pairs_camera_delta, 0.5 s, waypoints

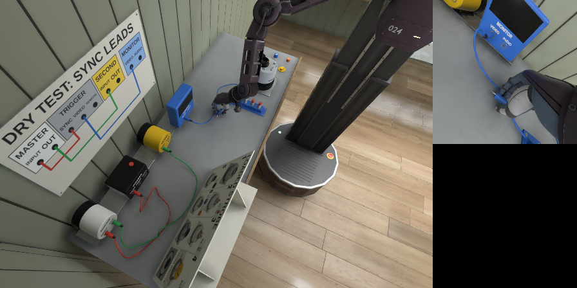R 17 -147 1061, -6 52 85, -92 -36 15, 17, tips 13 25 104, 20 54 105, 5 54 105, -8 34 55, -18 33 50. Base. Camera 1644, 5 -49 -87

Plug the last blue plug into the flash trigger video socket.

position x=+1 y=+2 z=+3 grip=+1 thumb thumb_x=-1 thumb_y=-1 thumb_z=+0 middle middle_x=+0 middle_y=+0 middle_z=+0 little little_x=+0 little_y=+0 little_z=+0
